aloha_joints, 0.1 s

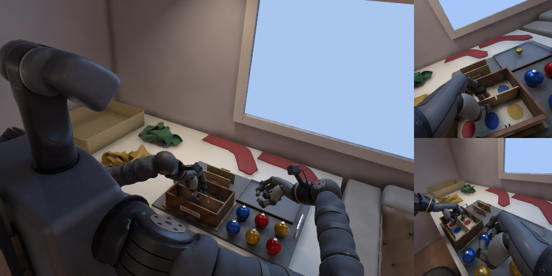R joints 57 60 -56 91 122 -63 -4, 516 -209 925, -40 58 -71, 82 57 0, 4, tips 18 33 106, 18 61 108, 6 43 75, -10 40 66, -21 39 60. L joints 37 16 -53 116 10 -92 75, 506 -7 841, 10 -31 -95, -98 -17 -5, 13, tips 15 -32 124, 24 -61 126, 6 -61 125, -10 -41 65, -22 -40 58. Torso joints 623. Base. Camera -157 -460 1522, 73 49 -49, 58 -81 6
[0.644, 0.286, -0.925, 2.023, 0.173, -1.611, 1.303, 0.14, 0.015, -0.032, 0.124, 0.024, -0.061, 0.126, 0.006, -0.061, 0.125, -0.010, -0.041, 0.065, -0.022, -0.040, 0.058, 0.986, 1.051, -0.973, 1.581, 2.125, -1.097, -0.078, 0.04, 0.018, 0.033, 0.106, 0.018, 0.061, 0.108, 0.006, 0.043, 0.075, -0.010, 0.040, 0.066, -0.021, 0.039, 0.060, 0.623, 0.000, 0.000, 0.000]

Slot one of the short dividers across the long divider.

[0.661, 0.277, -0.914, 2.033, 0.187, -1.641, 1.297, 0.14, 0.015, -0.032, 0.124, 0.024, -0.061, 0.126, 0.006, -0.060, 0.125, -0.010, -0.040, 0.066, -0.022, -0.040, 0.058, 0.986, 1.052, -0.972, 1.581, 2.125, -1.097, -0.078, 0.05, 0.017, 0.033, 0.106, 0.018, 0.061, 0.108, 0.006, 0.043, 0.075, -0.010, 0.040, 0.066, -0.021, 0.039, 0.060, 0.623, 0.000, 0.000, 0.000]
